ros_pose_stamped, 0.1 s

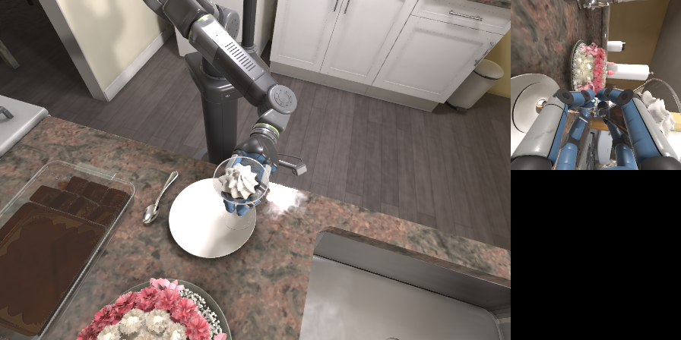R 692 -261 1044, 67 -73 -17, -44 -56 70, 12, tips 0 -13 147, 14 0 147, 0 14 146, -14 0 147. Camera 884 -366 1493, -46 32 -83, 48 88 8
pose: {position: {x: 0.6922, y: -0.2612, z: 1.0436}, orientation: {x: 0.764, y: -0.017, z: 0.445, w: 0.467}}
gripper: {position: 0.0120}
thumb: {thumb_x: 0.0000, thumb_y: -0.0135, thumb_z: 0.1467}
index: {index_x: 0.0137, index_y: 0.0000, index_z: 0.1466}
middle: {middle_x: 0.0000, middle_y: 0.0145, middle_z: 0.1462}
ring: {ring_x: -0.0141, ring_y: 0.0000, ring_z: 0.1467}

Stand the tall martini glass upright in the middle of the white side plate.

pose: {position: {x: 0.6668, y: -0.2925, z: 1.0411}, orientation: {x: 0.764, y: -0.027, z: 0.438, w: 0.472}}
gripper: {position: 0.0113}
index: {index_x: 0.0140, index_y: 0.0016, index_z: 0.1462}
middle: {middle_x: 0.0018, middle_y: 0.0136, middle_z: 0.1465}
ring: {ring_x: -0.0138, ring_y: 0.0000, ring_z: 0.1470}
